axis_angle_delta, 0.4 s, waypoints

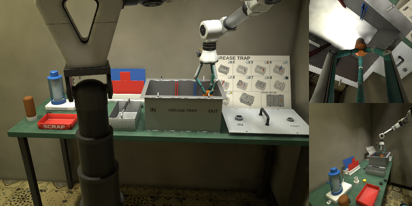R 319 -540 160, -1 -3 -100, -26 -96 3, 17, tips 0 -13 199, 14 9 199, -13 8 199. Base. Camera -801 -38 610, 90 -19 -39, -22 -98 -1

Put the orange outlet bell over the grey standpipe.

position: 0.0 0.0 0.0; rotation: 0.83 0.52 0.20 0.1; gripper: 1.4; thumb: 0.0 0.0 0.0; index: 0.1 0.0 0.1; middle: -0.1 0.0 0.1
